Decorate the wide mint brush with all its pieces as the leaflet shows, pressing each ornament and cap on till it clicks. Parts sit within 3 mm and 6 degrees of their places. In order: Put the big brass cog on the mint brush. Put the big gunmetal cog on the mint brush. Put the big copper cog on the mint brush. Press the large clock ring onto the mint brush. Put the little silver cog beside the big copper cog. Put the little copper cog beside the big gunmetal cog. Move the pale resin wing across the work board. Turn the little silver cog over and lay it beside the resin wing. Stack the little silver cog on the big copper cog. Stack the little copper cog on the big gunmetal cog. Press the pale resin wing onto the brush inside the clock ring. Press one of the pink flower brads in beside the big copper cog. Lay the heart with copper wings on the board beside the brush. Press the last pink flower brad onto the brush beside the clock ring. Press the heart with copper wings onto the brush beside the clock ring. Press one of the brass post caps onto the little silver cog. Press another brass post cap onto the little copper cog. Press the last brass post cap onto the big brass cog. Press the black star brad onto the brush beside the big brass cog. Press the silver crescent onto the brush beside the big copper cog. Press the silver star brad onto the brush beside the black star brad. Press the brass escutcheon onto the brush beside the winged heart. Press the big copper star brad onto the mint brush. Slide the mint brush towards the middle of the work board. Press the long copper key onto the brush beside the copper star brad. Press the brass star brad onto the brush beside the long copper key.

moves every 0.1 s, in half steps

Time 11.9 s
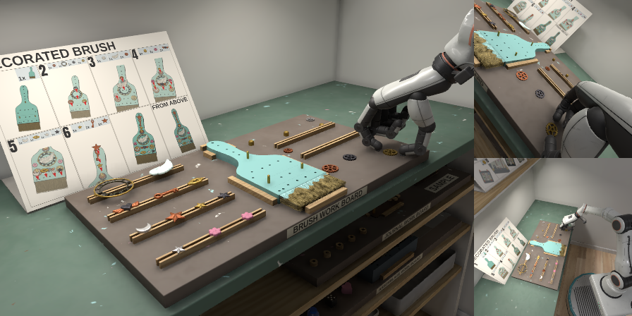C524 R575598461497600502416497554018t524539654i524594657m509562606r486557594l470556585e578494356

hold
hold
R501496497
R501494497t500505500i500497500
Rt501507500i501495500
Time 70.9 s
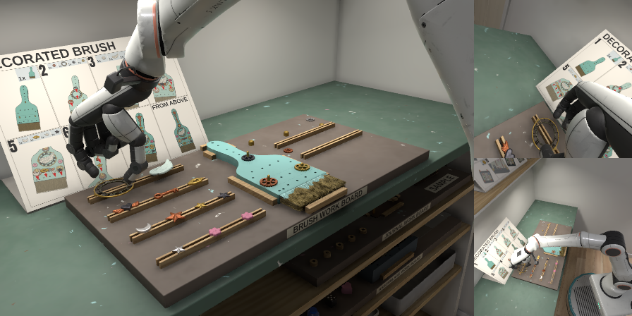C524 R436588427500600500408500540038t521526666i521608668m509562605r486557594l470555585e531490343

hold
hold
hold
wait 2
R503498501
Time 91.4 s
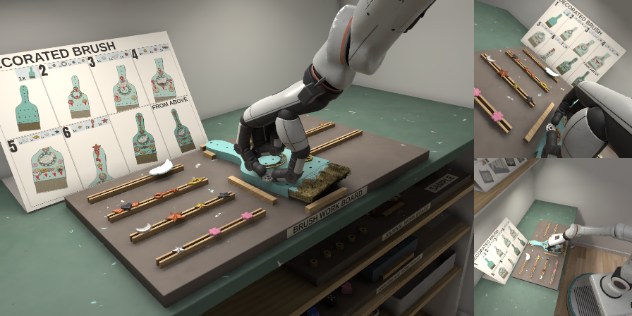C524 R508591425496600502422496563005t525548654i525584657m509564589r485561579l468559572e559477319

hold
hold
hold
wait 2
R502502499
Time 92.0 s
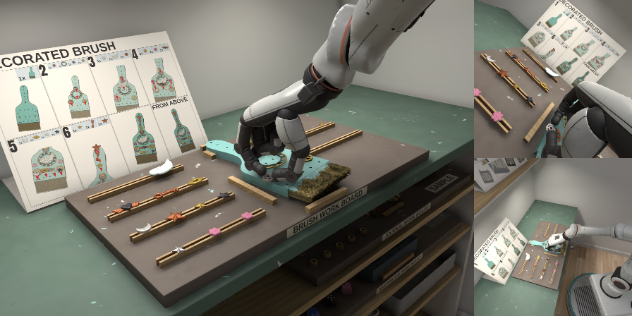C524 R508591425497600502422496563004t525548655i525583657m509564589r485561579l468559572e559477319

R502506499
R502508499499498498500
R500500500500500500500
hold
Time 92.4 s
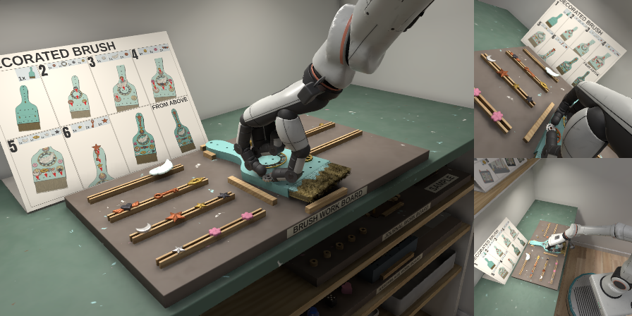C524 R508591425496600502422496563004t525548655i525584657m509564589r485561579l468559572e559477320

hold
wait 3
R501494497
R501488497499498498500
R502484499
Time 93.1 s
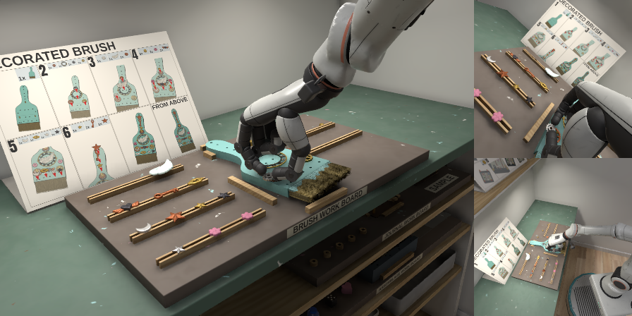C524 R509590424497600502422496562004t525548655i525584657m509564589r485561579l468559572e559477319

R500486500
R500490500
hold
hold
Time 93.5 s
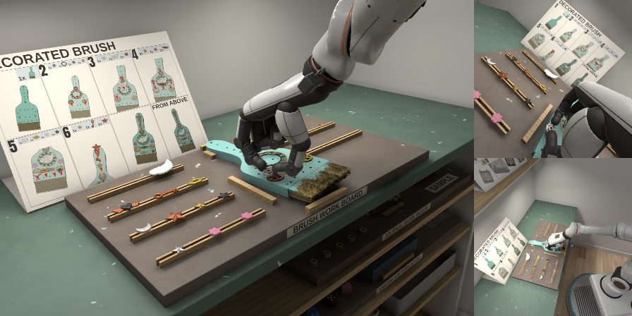C524 R509588425497600502422497562004t525548655i525584657m509564589r485561579l468559572e559477318

hold
R502500499
R500502500
R500504500
R500504500
hold
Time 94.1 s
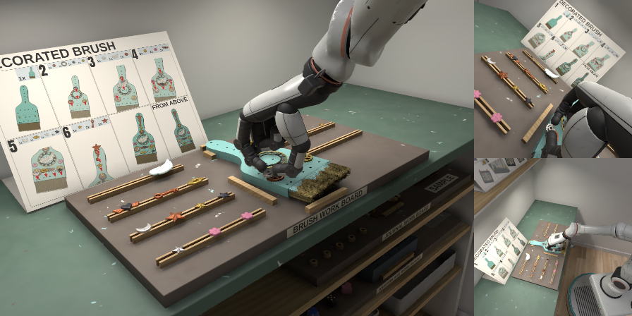C524 R509589425497600502422497562004t525548655i525584657m509564589r485561579l468559572e559477319

hold
hold
R502500499
R502504499
R500506500
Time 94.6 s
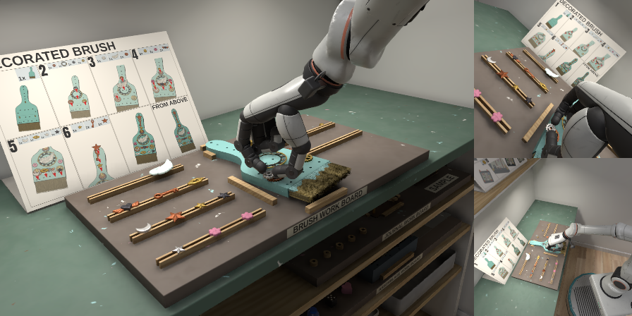C524 R509590425497600502422497562004t525548655i525584657m509564589r485561579l468559572e559477319

R500506500
R499506498
R501506497
R501506497
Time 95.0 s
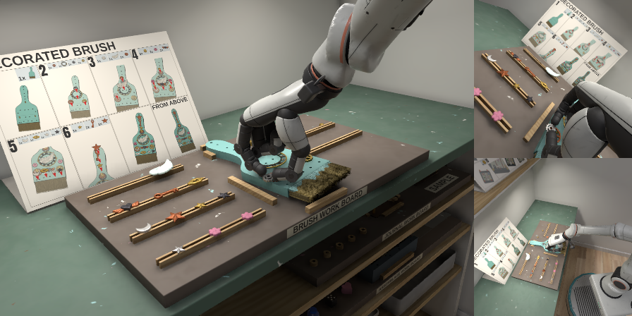C524 R509591425497600502422497562004t525548655i525584657m509564589r485561579l468559572e559477320

R500504500
R500506500
hold
hold
